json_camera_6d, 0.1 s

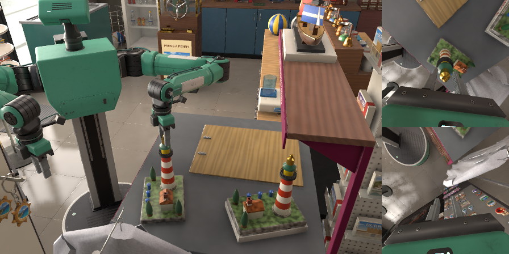R -445 134 968, 3 84 53, 80 30 -53, 28. L -100 48 1230, 2 85 53, 45 46 -76, 38. Base. Camera 954, -2 -85 -53
{"right": {"position": [-0.445, 0.134, 0.968], "rotation": [0.605, -0.442, 0.662, 0.795, 0.302, -0.526], "gripper": 0.028}, "left": {"position": [-0.100, 0.048, 1.230], "rotation": [0.891, -0.256, 0.376, 0.454, 0.460, -0.763], "gripper": 0.038}, "base": [0.000, 0.000, 0.000]}

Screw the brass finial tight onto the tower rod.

{"right": {"position": [-0.445, 0.133, 0.968], "rotation": [0.605, -0.441, 0.663, 0.795, 0.302, -0.526], "gripper": 0.028}, "left": {"position": [-0.101, 0.046, 1.230], "rotation": [0.891, -0.256, 0.376, 0.454, 0.461, -0.762], "gripper": 0.000}, "base": [0.000, 0.000, 0.000]}
